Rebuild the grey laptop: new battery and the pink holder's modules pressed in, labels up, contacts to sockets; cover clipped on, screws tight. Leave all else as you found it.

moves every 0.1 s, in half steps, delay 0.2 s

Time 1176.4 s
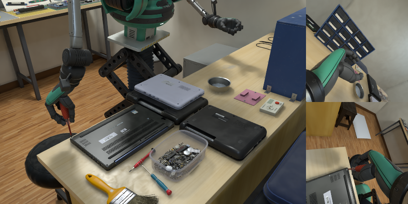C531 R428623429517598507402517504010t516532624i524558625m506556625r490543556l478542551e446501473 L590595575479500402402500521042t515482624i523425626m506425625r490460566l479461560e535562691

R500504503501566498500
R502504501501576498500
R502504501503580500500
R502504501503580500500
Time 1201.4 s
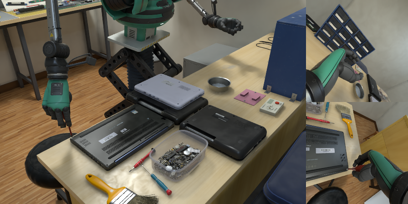C531 R428623427491598517510518402010t516533624i524559625m506556625r490543556l478542551e425501488 L590595575478500402402500522042t515482624i523425626m506425625r490460566l479461560e535562691

R506492499498412499500e551496462
R505500507501390498500e526512467
R502500504498386499500e507522472
R501500506498384499500
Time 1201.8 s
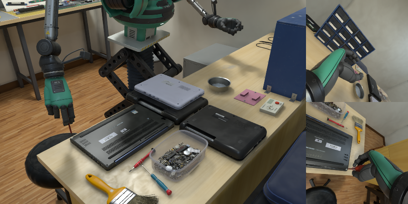C531 R429621427485598512549518415010t516533624i524559625m506556625r490543556l478542551e435498483 L590595575479500402402500521042t515482624i523425626m506425625r490460566l479461560e535562691

R501500506500384500500
R502500504501384498500
R502500504501384498500
R499500504498386499500
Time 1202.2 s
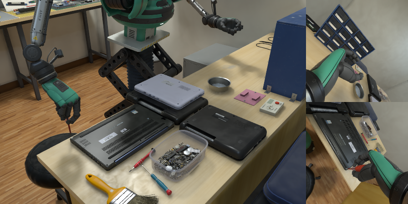C531 R429621428480598497596519480010t516533624i524559625m506556625r490543556l478542551e436503477 L590594575479500402402500521042t515482624i523425626m506425625r490460566l479461560e535562691

R498500506498386499500
R498500506500386500500
R497500503500384500500
R496500502500384500500
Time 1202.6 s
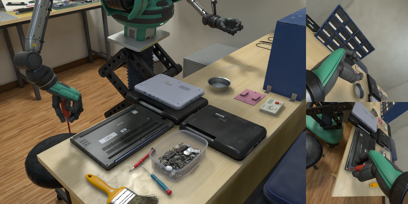C531 R429621429489598484579518558010t516533624i524559625m506557625r490543556l478542551e436509473 L590594575479500402402500521042t515482624i523425626m506425625r490460566l479461560e535562691

R496500502500386500500
R497498500500386500500
R497498500500384500500
R497500500498384499500t503517494
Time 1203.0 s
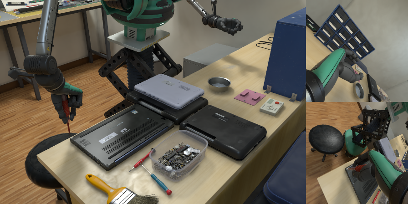C531 R428621429504598482510517598010t516533624i524559625m506557625r490543556l478542551e438511470 L590594575479500402402500521042t515482624i523425626m506425625r490460566l479461560e535562691

R498500499498386499500
R498500499498386499500e525470510
R498500499499386502500
R500500497499386502500
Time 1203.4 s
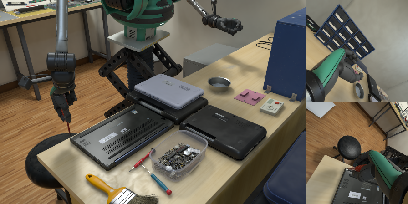C531 R428621429517598492434518573010t516533624i524559625m506556625r490543556l478542551e441507471 L590594575479500402402500521042t515482624i523425626m506425625r490460566l479461560e535562691

R501500496498394499500
R501500498498432499500
hold
hold
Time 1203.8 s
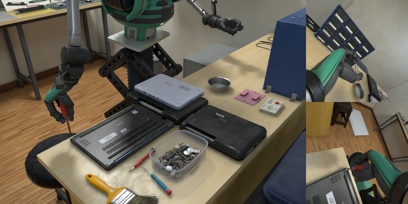C531 R428621429518598507402518505010t516533624i524559625m506556625r490543556l478542551e445501474 L590595575479500402402500521042t515482624i523425626m506425625r490460566l479461560e535562691

R501500498500500500500
hold
hold
R500504503
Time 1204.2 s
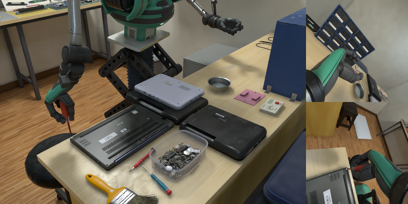C531 R428622429518598507402518500010t516533624i524559625m506556625r490543556l478542551e446500475 L590595575479500402402500521042t515482624i523425626m506425625r490460566l479461560e535562691

R500508503
R499508502
R500506500
hold
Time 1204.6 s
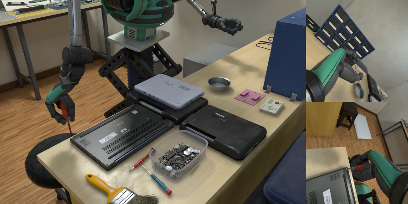C531 R428623430518598507402518500010t516533624i524559625m506556625r490543556l478542551e446500474 L590595575479500402402500521042t515482624i523425626m506425625r490460566l479461560e535562691

hold
hold
R500500497
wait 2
R500500500t501516495m499495498
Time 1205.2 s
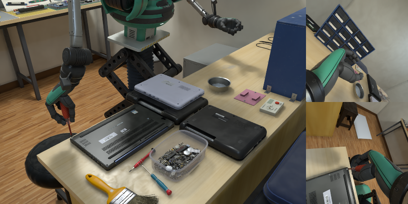C531 R428623429518598507402518500010t516533624i524559625m506556625r490543556l478542551e446501474 L590595575479500402402500521042t515482624i523425626m506425625r490460566l479461560e535562691

hold
R500500500500504500500
R500502503500516500500
R500502503500530500500
R500504503500546500500
R503504503500560500500
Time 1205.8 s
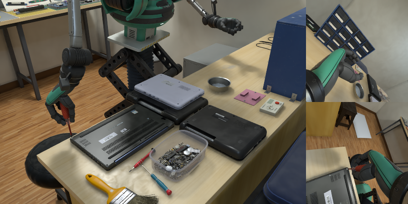C531 R428623429518598506402518505009t516533624i524559625m506556625r490543556l478542551e446501474 L590595575479500402402500521042t515482624i523425626m506425625r490460566l479461560e535562691

R503504503503572500500
R503504503503578500500
R502504501501580498500
R502504501501578498500
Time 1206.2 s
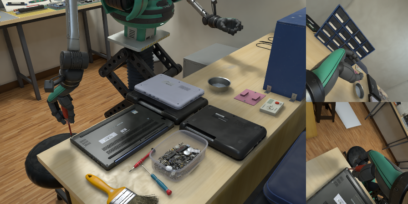C531 R428623430519598498412518544009t516533624i524559625m505556625r490543556l478542551e444504472 L590595575479500402402500521042t515482624i523425626m506425625r490460566l479461560e535562691

R502504501501568498500
R502504501501556498500
R502504501500534500500
hold
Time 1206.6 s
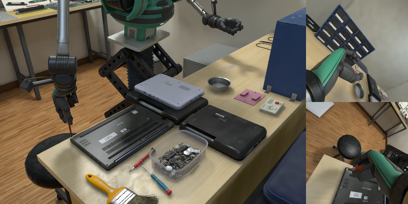C531 R429623430515598488447518583009t516533624i524559625m505556625r490543556l478542551e441509470 L590595575479500402402500521042t515482624i523425626m506425625r490460566l479461560e535562691

hold
R500504500501502498500
R500504500501514498500
R500504500500530500500
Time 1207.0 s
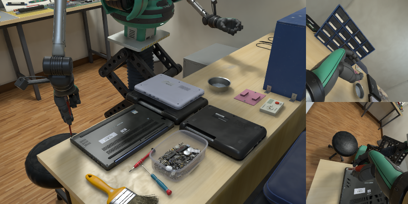C531 R429623430513598486460518590009t516533624i524559625m505556625r490543556l478542551e440509470 L590595575479500402402500521042t515482624i523425626m506425625r490460566l479461560e535562691

R501504498502548501500
R501504498502560501500
R503504497502570501500
R503504497500578500500
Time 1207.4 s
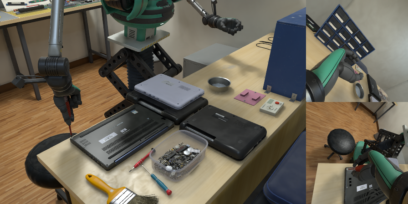C531 R429623430510598484479518596009t516533624i524559625m505556625r490543556l478542551e439511469 L590595575479500402402500521042t515482624i523425626m506425625r490460566l479461560e535562691

R501504498501582498500
R501504498501578498500
R503504497500568500500
R503504497500556500500
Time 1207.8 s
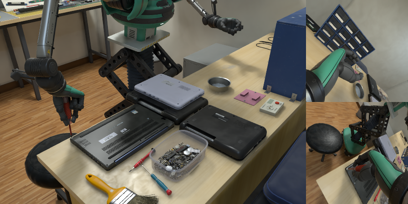C531 R429623429501598481532518593009t516533624i524559625m505556625r490543556l478542551e437512470 L590595575479500402402500521042t515482624i523425626m506425625r490460566l479461560e535562691

R501504498500534500500
hold
hold
R498504499500502500500
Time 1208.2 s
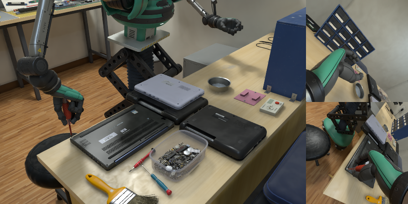C531 R430623429493598482565518574009t516533624i524559625m505556625r490543556l478542551e435512471 L590595575478500402402500522042t515482624i523425626m506425625r490460566l479461560e535562691

R498504499500516500500
R498504499500532500500
R500504497500548500500
R498504496500560500500
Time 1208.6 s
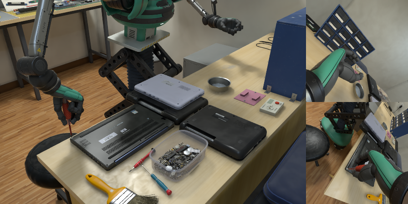C531 R430623429492598483569518570009t516533624i524559625m505556625r490543556l478542551e435512471 L590595575479500402402500521042t515482624i523425626m506425625r490460566l479461560e535562691

R498504496502570501500
R498504496503576500500
R498504496500580500500
R500504497500580500500
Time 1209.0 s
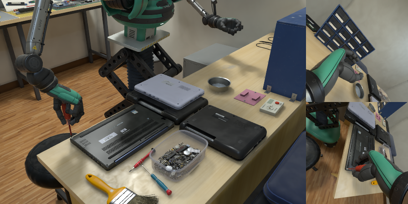C531 R429623428486598487591518536009t516533624i524559625m505556625r490543556l478542551e434510473 L590595575479500402402500521042t515482624i523425626m506425625r490460566l479461560e535562691

R498504499500570500500
R498504499500556500500
R498504499500532500500
R500504500500512500500
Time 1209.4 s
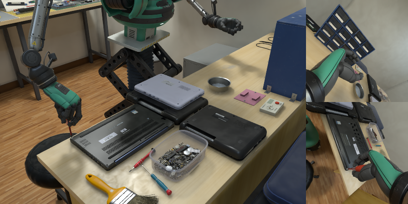C531 R429623428482598497597518483009t516533624i524559625m505556625r490543556l478542551e434506476 L590595575479500402402500521042t515482624i523425626m506425625r490460566l479461560e535562691

hold
hold
R500504500500504500500
R498504499500516500500
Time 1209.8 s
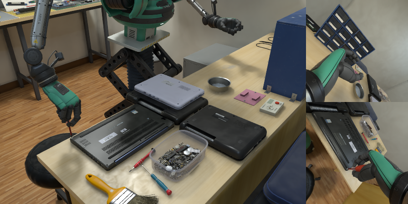C531 R429623428481598499594518470009t516533624i524559625m505556625r490543556l478542551e434505477 L590595575479500402402500521042t515482624i523425626m506425625r490460566l479461560e535562691

R498504499500530500500
R498504499500546500500
R498504499502560501500
R496504499502572501500
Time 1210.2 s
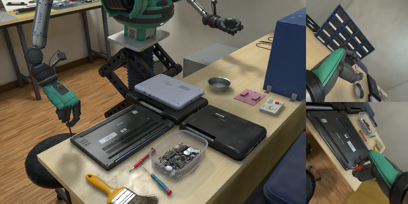C531 R429623428481598501590518459009t516533624i524559625m505556625r490543556l478542551e433504478 L590595575479500402402500521042t515482624i523425626m506425625r490460566l479461560e535562691

R496504499500578500500
R496504499500580500500
R496504499500578500500t501517494
R497504500502570501500
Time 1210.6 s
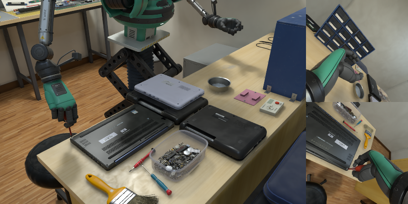C531 R429623427484598510560518422009t516533624i524559625m505556625r490543556l478542551e433501481 L590595575479500402402500521042t515482624i523425626m506425625r490460566l479461560e535562691

R499502502502556501500
R500502500500532500500
hold
R500504500500502500500
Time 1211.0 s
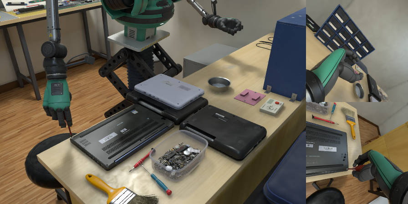C531 R428623427490598517515518403009t515533624i524558625m505556625r490543556l478542551e427500487 L590595575479500402402500521042t515482624i523425626m506425625r490460566l479461560e535562691

hold
hold
R500492500
R500484500500492500500
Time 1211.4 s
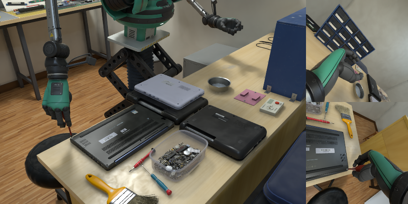C531 R428623427492598517510517402009t515533624i524558625m505556625r490543556l478542551e424501489 L590595575478500402402500522042t515482624i523425626m506425625r490460566l479461560e535562691

R501484498500454500500e567476464
R503492500500412500500e562492455
R505498504500390500500e534512461
R503500505498386499500
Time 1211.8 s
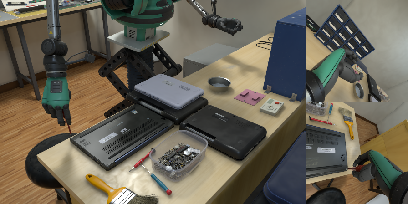C531 R428621427489598515523517404009t515533624i524559625m505556625r490543556l478542551e432498486 L590594575479500402402500521042t515482624i523425626m506425625r490460566l479461560e535562691

R501500506498384499500
R501500506498384499500
R501500506500384500500
R501500506500384500500
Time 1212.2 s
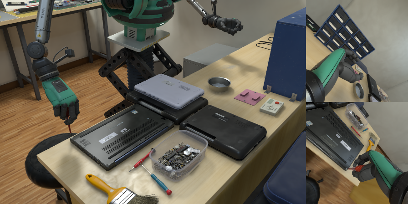C531 R429621428481598502585518451009t515533624i524559625m505556625r490543556l478542551e436501479 L590594575479500402402500521042t515482624i523425626m506425625r490460566l479461560e535562691

R499502504500386500500
R497500503498386499500
R497500503498384499500
R497500503500384500500
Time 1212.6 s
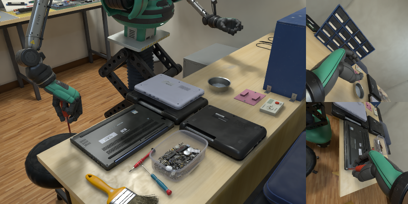C531 R429621428485598488593518531009t515533624i524559625m505556625r490543556l478542551e435507474 L590595575479500402402500521042t515482624i523425626m506425625r490460566l479461560e535562691

R497500503500386500500
R496500502500386500500e521502486
R497500500498384499500
R497498500497384500500
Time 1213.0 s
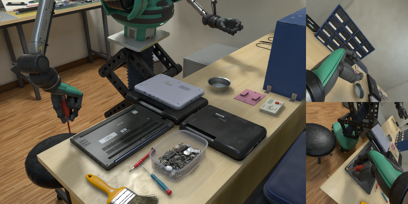C531 R429621429500598481540517590009t515533624i524559625m505556625r490543556l478542551e437511471 L590594575479500402402500521042t515482624i523425626m506425625r490460566l479461560e535562691

R498498499497386500500
R498500499499386502500
R498500496500386500500
R498500496500386500500
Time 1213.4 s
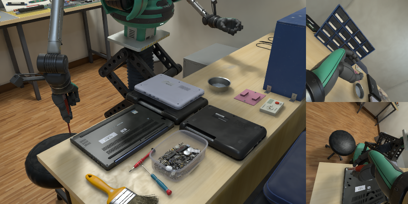C531 R428621429514598487460518590009t515533624i524559625m505556625r490543556l478542551e441508470 L590595575479500402402500521042t515482624i523425626m506425625r490460566l479461560e535562691

R501500496497386500500
R503500497497392500500
R503500500498432499500
R503500500498474499500
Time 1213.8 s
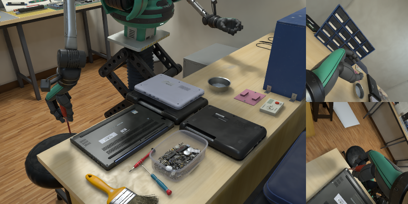C531 R428621429519598502406517530009t515533624i524559625m505556625r490543556l478542551e444502473 L590594575479500402402500521042t515482624i523425626m506425625r490460566l479461560e535562691

hold
hold
R498504499
R498508499
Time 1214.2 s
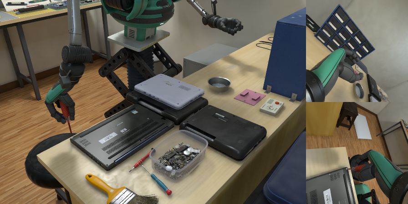C531 R428621429518598508402518500009t515533624i524559625m505556625r490543556l478542551e445500475 L590594575479500402402500521042t515482624i523425626m506425625r490460566l479461560e535562691

R498508499
R500508500
hold
hold
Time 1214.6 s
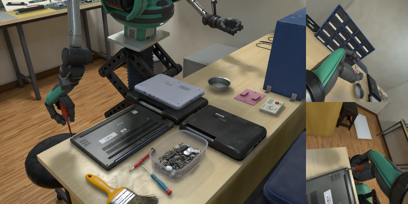C531 R428623429518598508402518500009t515533624i524559625m505556625r490543556l478542551e445501474 L590595575479500402402500521042t515482624i523425626m506425625r490460566l479461560e535562691

R500502500500504500500
R499502502500516500500
R500502503500530500500
R502504504502548501500
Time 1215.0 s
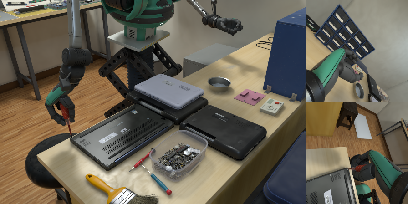C531 R428623429518598507402518501009t515533624i524559625m505556625r490543556l478542551e445501474 L590595575479500402402500521042t515482624i523425626m506425625r490460566l479461560e535562691

R500504503503560500500
R500504503501570498500
R501504506501578498500
R502504504503582500500
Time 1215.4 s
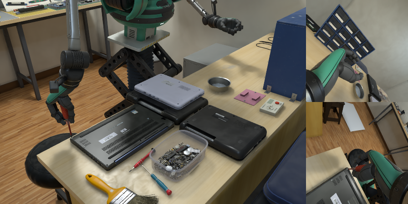C531 R428623429519598501407518531009t515533624i524558625m505556625r490543556l478542551e444504472 L590595575479500402402500521042t515482624i523425626m506425625r490460566l479461560e535562691

R500504503503580500500
R500504503500570500500
R500504503500556500500
R502504501501532498500
